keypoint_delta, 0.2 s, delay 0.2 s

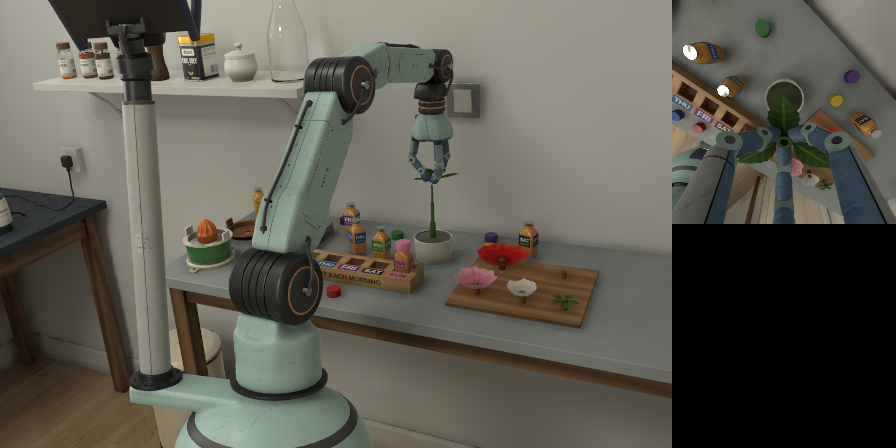R 187 497 1513, -2 100 -2, 95 1 -32, 12, tips 0 -13 146, 11 7 145, -13 7 145. Base. Camera 702, -3 37 93, 100 7 0

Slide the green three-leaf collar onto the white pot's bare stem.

R498507501511501496489500504t500507497i493496496m509495495 B500500500
